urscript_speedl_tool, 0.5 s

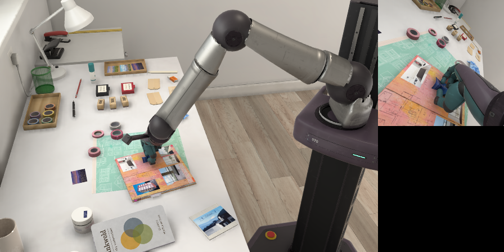R -136 863 1066, 0 100 1, -38 -1 92, 6, tips 18 31 107, 18 61 107, 6 43 72, -10 40 64, -21 39 58. Camera 870, 0 56 83, 100 0 0

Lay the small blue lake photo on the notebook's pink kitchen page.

speedl(in_tool([0.000, 0.000, 0.000, 0.00, 0.00, 0.00]), a=5)
rq_move(168)
set_thumb([-0.006, -0.033, 0.006])
set_index([-0.006, 0.036, 0.005])
set_middle([0.000, 0.001, 0.005])
set_ring([0.000, 0.000, 0.000])
set_little([-0.001, 0.000, 0.003])
